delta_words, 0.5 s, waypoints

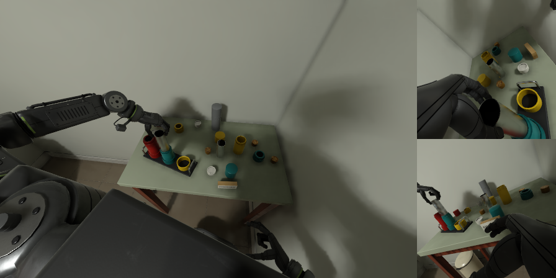R 138 576 25, -92 35 20, 22 0 98, 76, tips 13 -5 104, 20 84 105, 5 84 105, -8 34 56, -18 33 50. L -210 457 389, 1 100 -1, -96 1 -28, 42, tips 13 -10 104, 20 -65 105, 5 -64 105, -8 -35 47, -18 -35 43. Base. Head 23 52. Camera 678, 0 78 62, 100 0 0

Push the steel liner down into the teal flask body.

R near 1 tipaway 0t500500500i500500500m500500500l500500500 L left 1 up 20 tipaway 2 cw 1 tipright 4 close 22t500487500i500512500m500511501r500502508l500502507 B500500500
